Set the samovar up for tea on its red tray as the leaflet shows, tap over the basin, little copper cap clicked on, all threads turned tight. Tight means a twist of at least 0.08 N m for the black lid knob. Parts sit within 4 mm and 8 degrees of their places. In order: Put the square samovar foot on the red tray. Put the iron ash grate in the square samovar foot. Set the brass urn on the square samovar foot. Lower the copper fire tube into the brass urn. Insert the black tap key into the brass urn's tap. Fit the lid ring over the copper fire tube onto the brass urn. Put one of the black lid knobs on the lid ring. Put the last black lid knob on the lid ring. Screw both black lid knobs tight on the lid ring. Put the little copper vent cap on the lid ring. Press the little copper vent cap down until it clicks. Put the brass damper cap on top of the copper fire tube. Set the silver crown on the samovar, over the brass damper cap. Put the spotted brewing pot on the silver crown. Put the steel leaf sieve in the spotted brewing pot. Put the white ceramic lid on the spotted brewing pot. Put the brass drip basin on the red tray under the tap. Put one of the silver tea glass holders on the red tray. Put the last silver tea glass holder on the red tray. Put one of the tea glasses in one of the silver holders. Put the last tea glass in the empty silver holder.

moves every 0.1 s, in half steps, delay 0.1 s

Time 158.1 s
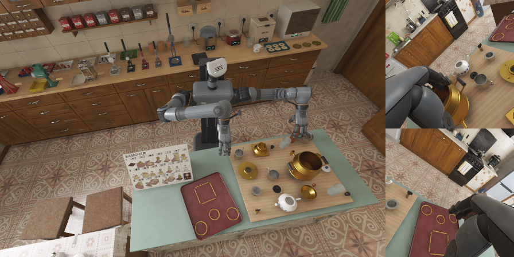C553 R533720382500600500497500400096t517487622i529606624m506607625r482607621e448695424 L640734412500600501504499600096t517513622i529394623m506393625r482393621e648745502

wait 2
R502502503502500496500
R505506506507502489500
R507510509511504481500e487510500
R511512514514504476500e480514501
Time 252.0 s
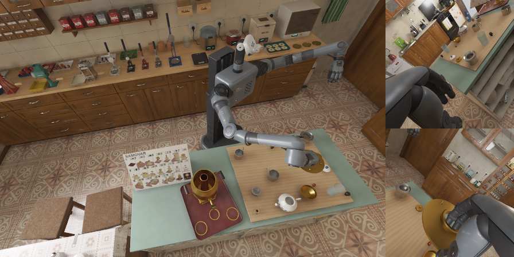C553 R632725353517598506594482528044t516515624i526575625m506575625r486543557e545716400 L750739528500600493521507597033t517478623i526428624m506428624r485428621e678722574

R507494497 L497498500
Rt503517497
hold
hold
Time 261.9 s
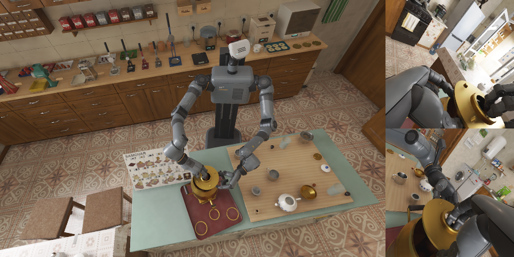C553 R494737348516598491586482452044t516515623i526575624m506576625r486543557e464722446 L517747340405529514510486598024t517481624i526426625m506456575r487460567e612749433

hold
hold
R501500502t501508499i500496499m500496499
Rt499500500i500499500m500499500
Rt500499500i500501500m500501500
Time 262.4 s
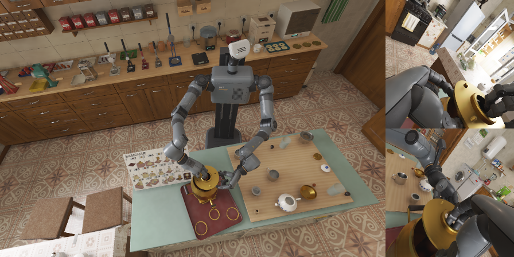C553 R494738349516598491586482452045t516514623i526576624m506576625r486543557e464722446 L517747340405529514510486598024t517481624i526426625m506456575r487460567e612749433

Rt500499500i500502500m500502500
R498496501t500499500i500503500m500503500
R498492501t500498500i500503500m500503500
R497478500498502494500t500494500i501507500m500508499r500499504
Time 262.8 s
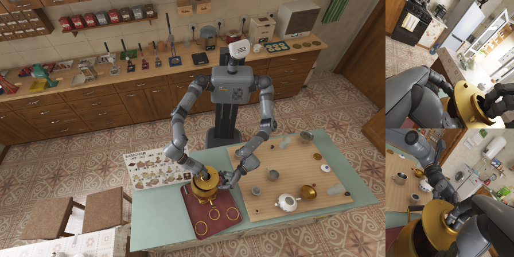C553 R494737349516598491586481452050t516512623i526578624m506578625r486543557e464722446 L517747340405529514510486598024t517481624i526426625m506456575r487460567e612749433

R492468499493504488500t501496500r500498506
R478478495483508475500m500505500r500497507
R467498493476512463500m500501500r500499505 Lt499501500
R464512493471514457500r500500504
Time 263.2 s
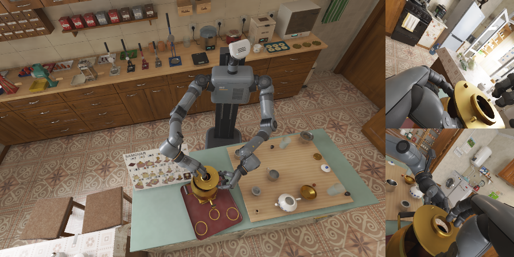C553 R491732347529594481580466451060t517508624i527585624m506586625r487540563e461724448 L517747340405529514510486598024t517481624i526426625m506456575r487460567e612749433

R468516492469512455500
R477522493468510454500t500501500r500500502
R483528495468510457500 Lt501500500
R498526494473508466500
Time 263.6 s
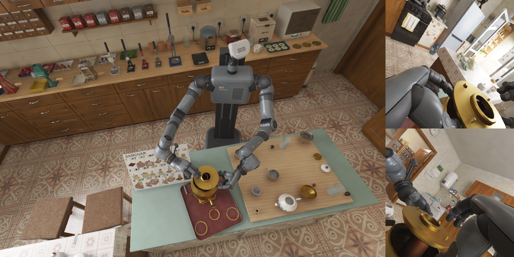C553 R486735345555573458558431457060t517508623i527585624m506585624r487540566e458739456 L517747340405529514510486598024t516482624i526426625m506456575r487460567e612749433

R513518494480506475500
R526510494490504487500
R532502495
R525496496 Lt501499500
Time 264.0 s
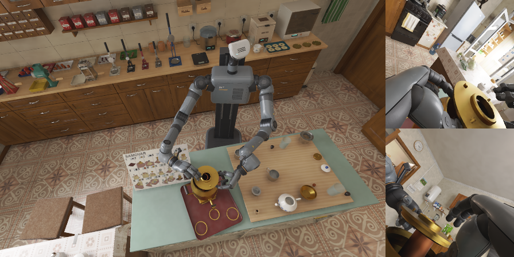C553 R489738343563558448545418464060t517509623i527585624m506585624r487540567e463749460 L517747340405529514510486598024t516482624i526426625m506456575r487460567e612749433

R516494498
R507492499 L500498500
R501492502e493494501 L500496500
R498490501e493494501 L500492500
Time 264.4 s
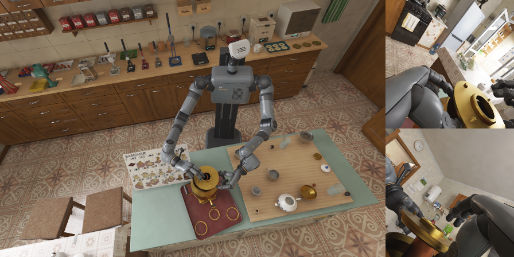C553 R492737343563558448545418464060t517508623i527585624m506585624r487540567e464749459 L517747340405529514510486598024t517482624i526426625m506456575r487460567e612749433

R498490501e496496498 L498490501
R494492502e497498500 L494492502
R490496503e496496501 L490496503
R485498504 L485500504t501500500
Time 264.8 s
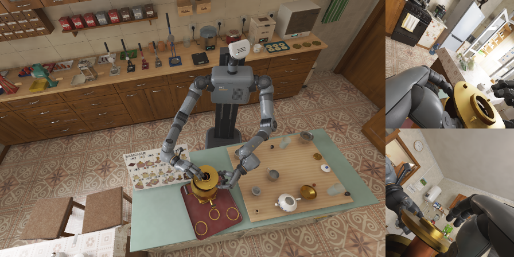C553 R491735343563558448545418464060t517508623i527585624m506585624r487540567e463748459 L516746340405529514510486598024t517481624i526426625m506456575r487460567e612748432

R485500504 L485500504t501500499
R491500502 L491498502
hold
L501498502t501500500
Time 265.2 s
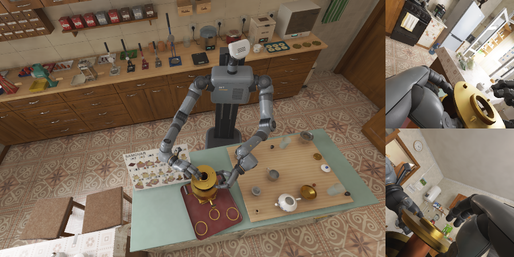C553 R489735343563558448545418464060t517508623i527585624m506585624r487540567e462748459 L514746340405529514510486598024t517481623i526426625m506456575r487460567e611748432

hold
hold
Rt500502500
R500498503499500498500 Lt500500501
R499498506496500501500 L500500500496500501500i500500499
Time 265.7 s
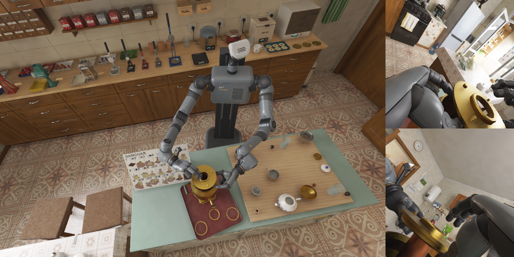C553 R489735343563558448545418464060t517508623i527585624m506585624r487540567e462748459 L514746340405529514510486598024t517481623i526426625m506456575r487460567e611748432

R499500506493502501500 L498500501491502502500
R501502504 L498502501
R501506502498500501500 L498506501i500499500
R500506500498500501500 L500508500
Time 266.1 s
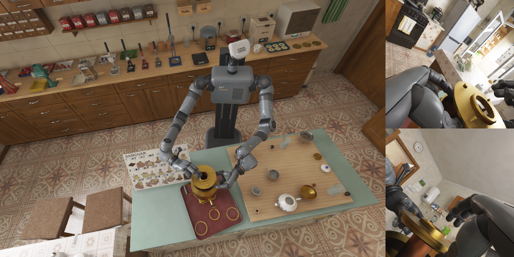C553 R489735344562556445545417466060t517508623i527585624m506585624r487540567e462749461 L514746340405529514511490599024t517482624i526426624m506456575r487460567e610748432

R501508502 L501508502
R501508502 L501506502
R501506502 L498506501i500500501
R500506500 L498508501
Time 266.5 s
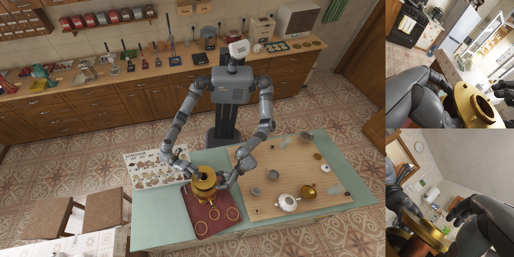C553 R489737344562556445545417467060t517508623i527585624m506585624r487540567e463750461 L514748340405529514511489599024t517481624i526425624m506456575r487460567e610749433

R498508501 L500506500
R500506500t500502501 L500506500i500501500
R501504502 L501504502
R497502502 L506504501
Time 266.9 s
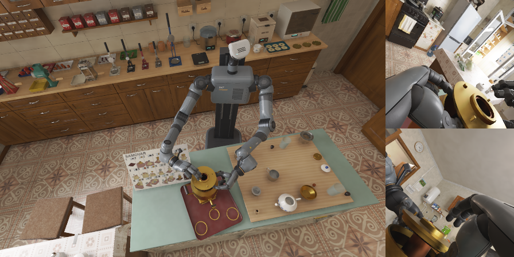C553 R489739344562556445545417467060t517508624i527585624m506585624r487540567e463751461 L514750340405529514511489599024t517481624i526425625m506456575r487460567e610749433

R490502503 L509502498t500500499
R488500502 L512500498
R491498502 L512500498
R493500503t500501499 L509500498t500501500
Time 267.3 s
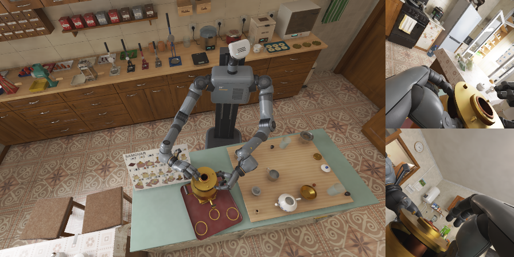C553 R487740344562556445545417467059t517509624i527585624m506585624r487540567e463750461 L515750340405529514511489599024t517481623i526426625m506456575r487460567e611750433

R493502503 L509502498
R494504502 L507504499
R494504502 L507506499
R496506501 L506508501
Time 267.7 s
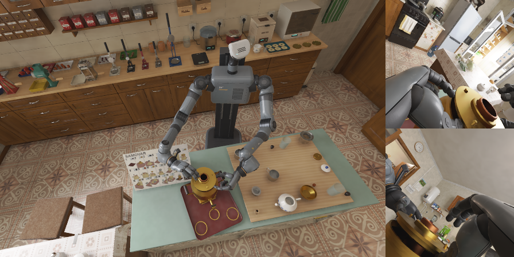C553 R486740345562556445545417467060t517509623i527585624m506585624r487540567e462750461 L517751339405529514511489599025t517482623i526426625m506456575r487460567e612750433

R497508500 L506510501
R500508500t500501500 L503510500t497499501
R500508500t501500500 L502514499
R500508500t500499500 L502516499t495500500
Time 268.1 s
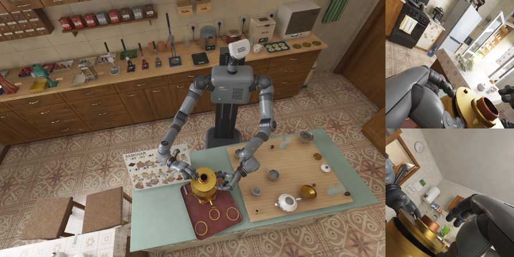C553 R485742345562556445545417467059t517509623i527585624m506585624r487540567e462750461 L518752339405528514511489599024t520482624i526426625m506456575r487460567e612750434

R497508500 L502516499t493500500
R494506499 L506516498t492500499
R487502500 L512514496t490500499
R478492502 L525504493
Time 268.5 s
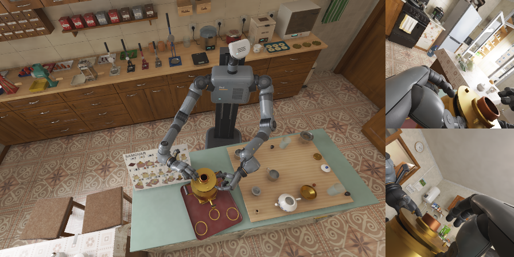C553 R484743345562556445545417467059t517509623i527585624m506585624r487540567e462751461 L518752339405528514511489599024t522482624i526426625m506456575r487460567e612750434

R468480502 L537492488t489499499
R458466505 L547474488t490499499e533488494
R455458508 L547458488t498500500
R471468508 L531468493t504500501
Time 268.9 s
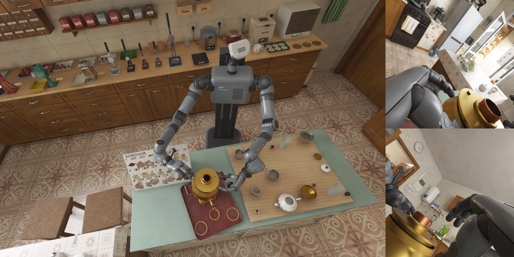C553 R478739346562556445545417467060t517509623i527585624m506585624r487540567e460748461 L525750337405529514511489599024t511481623i526426625m506456575r487460567e617749433

Lt506501501
hold
Lt502500500
hold
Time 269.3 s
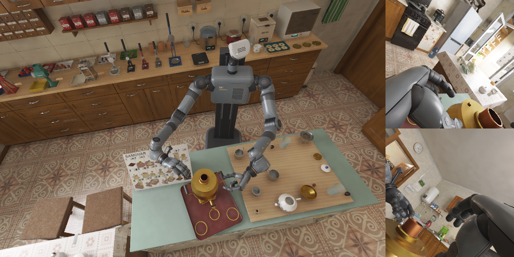C553 R474735347562556445545417467060t517509623i527585624m506585624r487540567e458746461 L529746336405529514511489599024t516482624i526426625m506456575r487460567e619748433

R500500500 L501498502
R500488500
R500470500
R500444500
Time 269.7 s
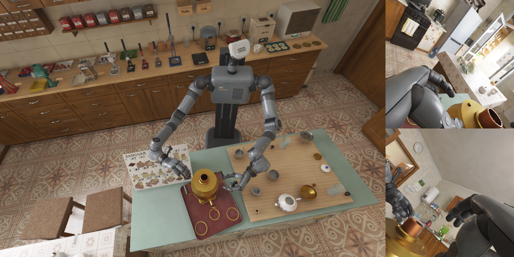C553 R474734347562556445545417467060t517509623i527585624m506585624r487540567e458745461 L529746336405529514511489599024t516481624i526426625m506456575r487460567e619748433

R500420500
R501406502e483460488
R501406502
R500420500
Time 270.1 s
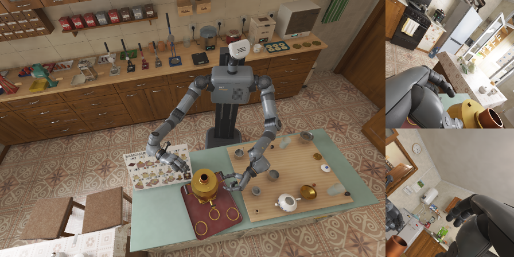C553 R474719347562556445545417467060t517509623i527585624m506585624r487540567e456739459 L529746336405529514511489599024t516481624i526426625m506456575r487460567e619748433

R500442500
R500466500
R500484500
hold
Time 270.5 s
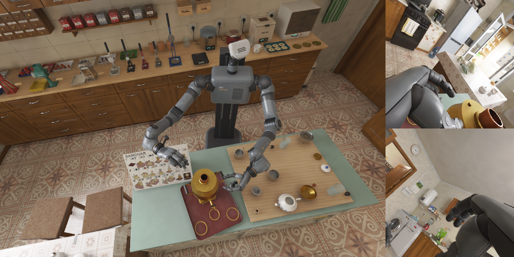C553 R474705347562556445545417466060t517509623i527585624m506585624r487540567e455733457 L529746336405529514511489599024t516481624i526426625m506456575r487460567e619748433

hold
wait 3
R500502500
hold
hold
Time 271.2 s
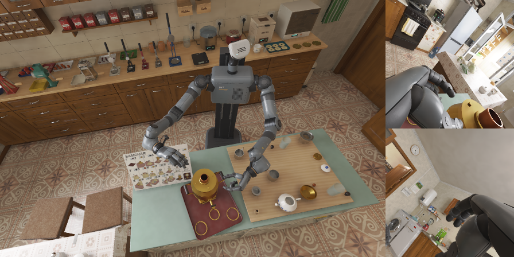C553 R474705347562556445545417467060t517509623i527585624m506585624r487540567e455733456 L529746336405529514511489599024t516481624i526426625m506456575r487460567e619748433

hold
B500500503
B500500513
B500500528
R504500499 L504500499 B500500544
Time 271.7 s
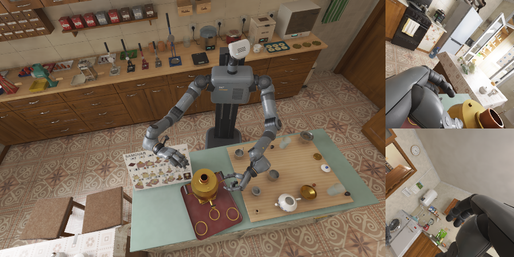C553 R475705346563556446545417467060t517509623i527585624m506585624r487540567e456733455 L531746336405529513510489599024t516481624i526426625m506456575r487460567e620748433

R509500498 L509500498 B500500556
R509498498 B500500565
L504500502 B500500570
R501498502 B500500573
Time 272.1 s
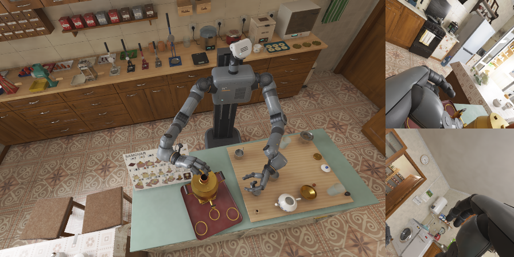C553 R505705335570556456550417475060t517509623i527585624m506585624r487540567e467733440 L561746334404529498494489599024t516481624i526426625m506456575r487460567e633748444

R501500502 B500500573
B500500570
B500500564
B500500556
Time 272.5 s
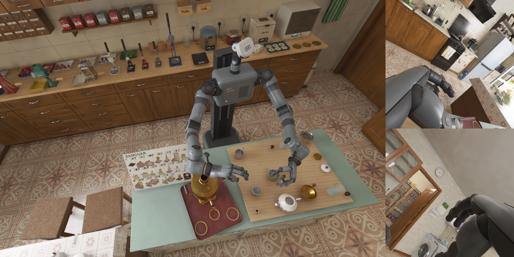C553 R547705327578556472554417486060t517509623i527585624m506585624r487540567e488733422 L602746339407529477473489596024t516481624i526426625m506456575r487460567e649748462

R496498501 B500500544
B500500530
R493500501 L494500499 B500500515
R492500499 L493500498
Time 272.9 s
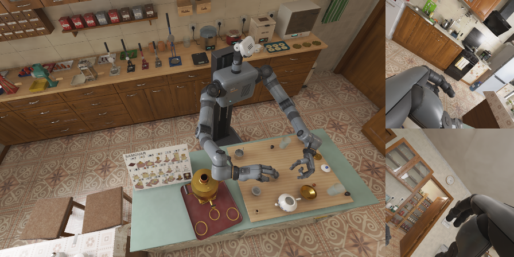C553 R575705328581556483556417494060t517509623i527585624m506585624r487540567e502733413 L627746347411529464460489591024t516481624i526426625m506456575r487460567e656748475

hold
hold
hold
hold
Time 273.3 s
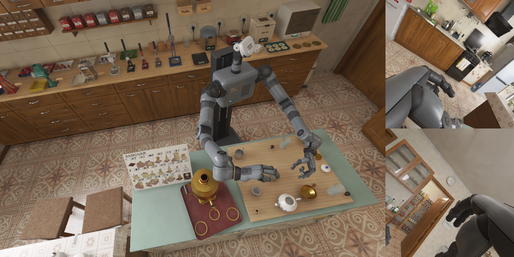C553 R575705328581556484556417494060t517509623i527585624m506585624r487540567e503733413 L627746347411529464459489591024t516481624i526426625m506456575r487460567e656748476

R512516518502502506500t500503500i500496500m500497500 L517494525503502490500
R524534540504506512500t500509500i499491500m500492500 L534486552505502481500
R538552564505510516500t500512500i499488500m500488500 L554478580508504471500
R551564583506512521500t500502500i500499500m500499500 L567474603508506463500
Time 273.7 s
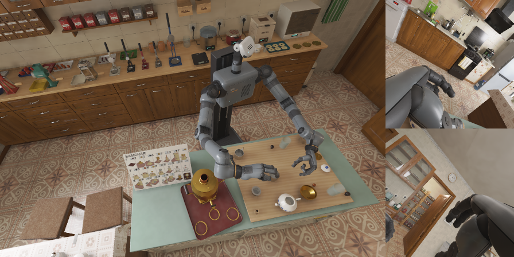C553 R577709331578560483559420491054t517511623i527581624m506582625r487540567e500737415 L631745352413536465459490591024t516481624i526426625m506456575r487460567e661748480

R558572592509512524500t500507499i500498500m500498499r500500499 L574472612509506460500
R558576592509512524500t500502500i500497500m500496500r500500501 L573472613510506458500
R557578590509512524500t500503500m500495500r500500501 L573472613509506457500
R557578590512512524500t500502500m500496500r500500501 L573472613508506455500
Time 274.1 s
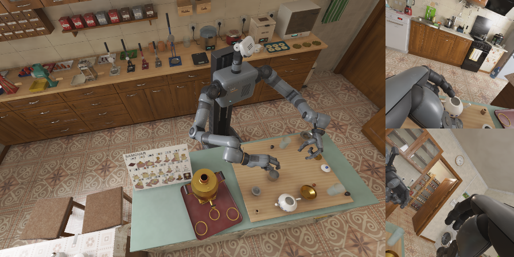C553 R588725350565573480571432481040t517520623i526575624m506576624r487540566e490747424 L647741375427561471460496592024t516481624i526426625m506456575r487460567e675745497

R558576592512512524500t500505500i500498500r500500499 L573474613508506455500e548450592
R560576591510512522500t500501500i500499500m500499500r500500499 L574474615509506457500
R558578589510512522500t500503500i500498500m500498500 L574474615508506458500
R557578588512514524500t500499500i500501500m500500501 L573476613506508457500
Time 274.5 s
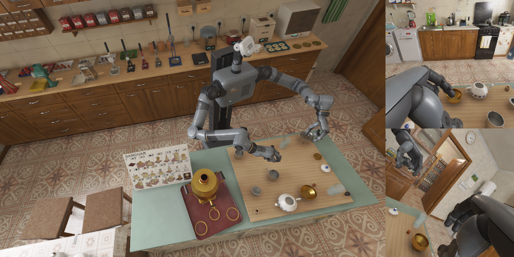C553 R600743370549585481579447469033t517523623i526572624m506572624r487540566e489753429 L664736400450583477463504593024t516481624i526426625m506456575r487460567e686735517

R557578588512514524500i500501500 L571476615505508455500
R557578588512514524500 L571476615505506455500
R557578588512512524500 L570476613505506458500
R557578588512512524500 L566478606504506461500
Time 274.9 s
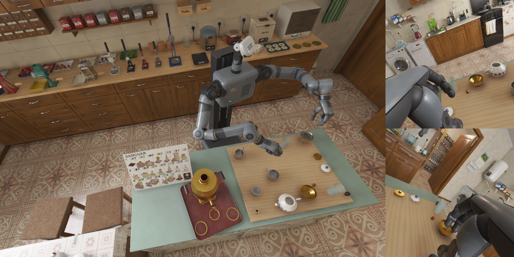C553 R612761389531594485583465456034t517522623i526572624m506572625r487540566e499761432 L680731425479596481470512594024t516481624i526426625m506456575r487460567e687726540

R556580586513514523500 L555484584502504468500
R556578586513514523500 L539490558503502478500
R556576583513512523500 L522494531503502488500
R552572578513510520500 L507498509
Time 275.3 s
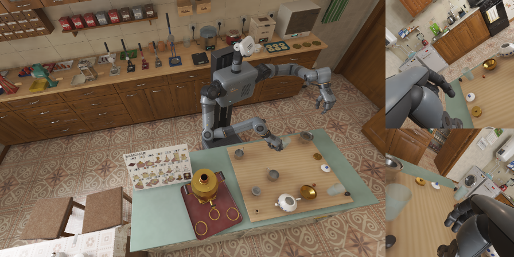C553 R624778409513599492582485446034t517522623i526572624m506572625r487540566e513767436 L692728443502598482476517595024t516481624i526426625m506456575r487460567e683729554

R540558563510508515500
R527540543506506511500
R512520521504504505500
R503504507
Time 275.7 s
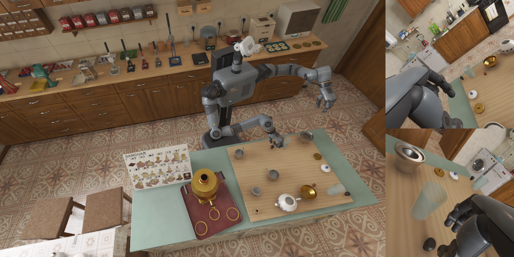C553 R632790423500600499580499440034t517522623i526572624m506572625r487540566e526770440 L693728445503599483477517596024t516481624i526426625m506456575r487460567e682729554

hold
R499500498
hold
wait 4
R499500498 L499500498
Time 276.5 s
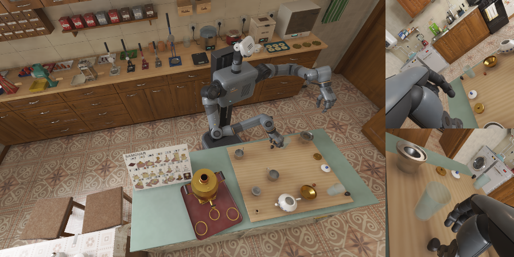C553 R633791423500600499579499439034t517522623i526572624m506572625r487540566e526770441 L693727445503599483477517596024t516481624i526426625m506456575r487460567e682729554

hold
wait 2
R499524506
R499546508
R498552504
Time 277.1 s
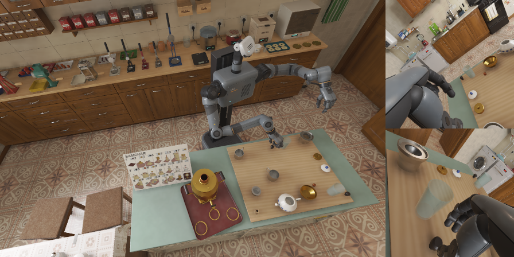C553 R633795424500600500579500439034t517522623i526572624m506572625r487540566e526771441 L693727444503599483477517596024t516481624i526426625m506456575r487460567e682729554

R498544501
R498528501
hold
hold
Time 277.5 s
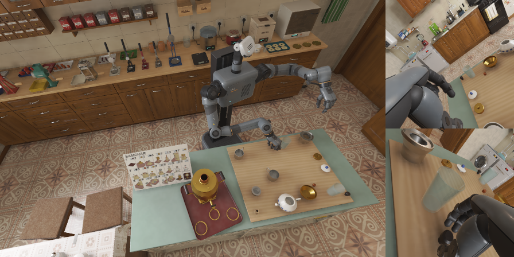C553 R632802424500600499579499439034t517522623i526572624m506572625r487540566e524772443 L693727444503599483477517596024t516481624i526426625m506456575r487460567e682729554

hold
R500502500t500504500i500496500m500494499
R500504500
Rt500504500i500496500m500494499
Rt500503500i500496500m500495500
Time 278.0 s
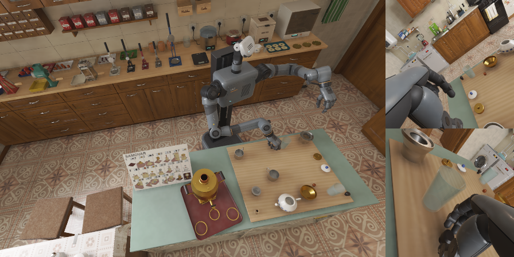C553 R632803424500600499579499439027t517525623i526569624m506567624r487540566e524773444 L693727444503599483477517596024t516481624i526426625m506456575r487460567e682729554

R500500500t500503500i500496500m500496500
Rt500503500i500496500m500496500
Rt500499500i500496500m500500501
Ri500496500m500501500
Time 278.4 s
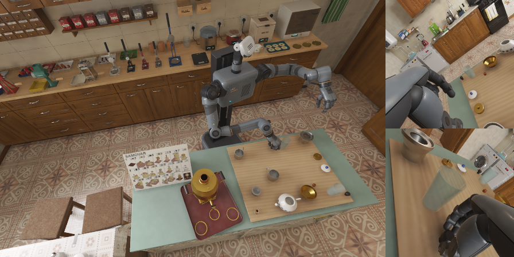C553 R632803424500600499579499439020t517527623i525564624m506564625r487540566e524773444 L693727444503599483477517596024t516481624i526426625m506456575r487460567e682729554

Ri500496500
Ri500495500
R500496500i500495500
R500490500t500502500i500499500m500499500
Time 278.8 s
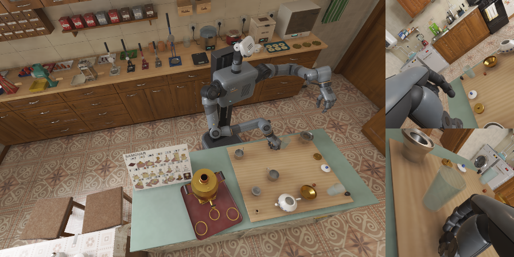C553 R632803424500600499579499439021t517525623i525560625m506565625r487540566e524773444 L693727444503599483477517596024t516481624i526426625m506456575r487460567e682729554

R500468500t501507499i500499499m500497499r500500499
R500440500t501509499i500499499r500500497
R500406500i500497499m500497499
R500380500i500495499m500497499r500500497e535474470
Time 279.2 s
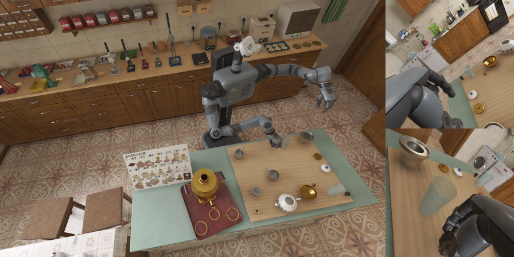C553 R632794424500600499579499439018t517528623i525561625m506563624r487540564e525772442 L693727444503599483477517596024t516481624i526426625m506456575r487460567e682729554

R493370495501502502500t500508498i500494498m500496499r500500497e533462455
R481370489t501510497m500495498e525450444
R456380474500504500500t501512497i500494498r500500497e504456451
R434396458500508500500t501513496i499493497m500494497r500500497
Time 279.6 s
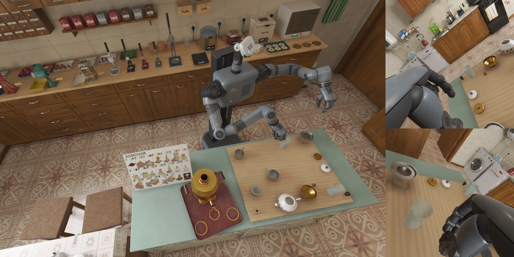C553 R629766423500600500579500438017t517528623i525560624m506563624r487540561e531764434 L693728444503599483477517596024t516481624i526426625m506456575r487460567e683729554

R411422446500510500500t501514496
R396448437500510503500t501515496i499491498m500493498r500501498
R388464431500512503500i499492498
R386472427500512500500
